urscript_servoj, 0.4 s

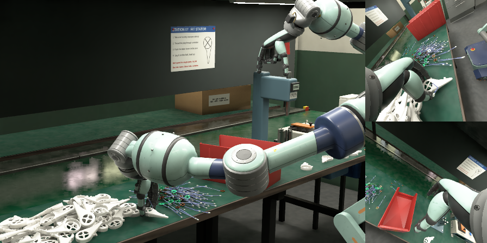R joints 115 15 -77 95 -100 98 -100, 508 39 366, -2 7 -100, 100 0 -2, 61, tips 15 -5 124, 15 98 125, 6 44 74, -10 40 66. L joints 45 61 -27 58 98 -88 -78, 528 538 27, 0 0 -100, -46 89 0, 33, tips 15 -20 124, 24 -69 125, 6 -68 125, -10 -42 56. Torso joints 277. Camera -509 1371 539, 72 -67 -20, -68 -73 0
servoj([2.0027, 0.2557, -1.3362, 1.6605, -1.7516, 1.7098, -1.7415]) # right
rq_move(92) # right
set_thumb([0.015, -0.005, 0.124]) # right
set_index([0.015, 0.098, 0.125]) # right
set_middle([0.006, 0.044, 0.074]) # right
set_ring([-0.010, 0.040, 0.066]) # right
servoj([0.7782, 1.0661, -0.4694, 1.0150, 1.7094, -1.5329, -1.3584]) # left
rq_move(167) # left
set_thumb([0.015, -0.020, 0.124]) # left
set_index([0.024, -0.069, 0.125]) # left
set_middle([0.006, -0.068, 0.125]) # left
set_ring([-0.010, -0.042, 0.056]) # left
set_torso([0.277])

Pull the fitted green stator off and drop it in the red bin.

servoj([1.8942, 0.2905, -1.2853, 1.6553, -1.7702, 1.5486, -1.6889]) # right
rq_move(154) # right
set_thumb([0.015, 0.012, 0.124]) # right
set_index([0.015, 0.081, 0.125]) # right
set_middle([0.006, 0.044, 0.075]) # right
servoj([0.8898, 1.0524, -0.4135, 0.9787, 1.7899, -1.6694, -1.2131]) # left
rq_move(205) # left
set_thumb([0.017, -0.038, 0.120]) # left
set_index([0.023, -0.060, 0.123]) # left
set_middle([0.006, -0.060, 0.122]) # left
